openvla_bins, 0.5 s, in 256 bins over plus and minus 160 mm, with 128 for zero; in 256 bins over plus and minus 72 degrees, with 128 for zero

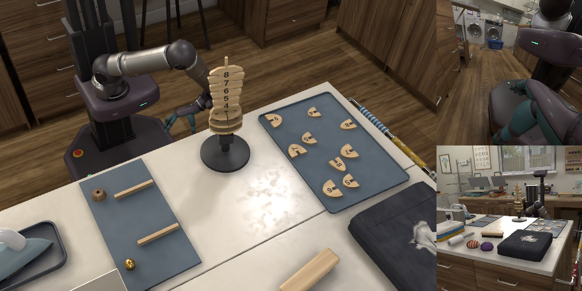R -161 -53 1962, -22 91 35, -97 -19 -14, 96, tips 15 -12 123, 22 106 124, 4 106 125, -12 107 122, -28 103 103. Base. Camera 1950, 1 -66 -75

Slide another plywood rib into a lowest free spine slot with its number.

104 147 182 183 119 134 255 128 128 128 128 128 128 128 128 128 128 128 128 128 128 128 128 128 128
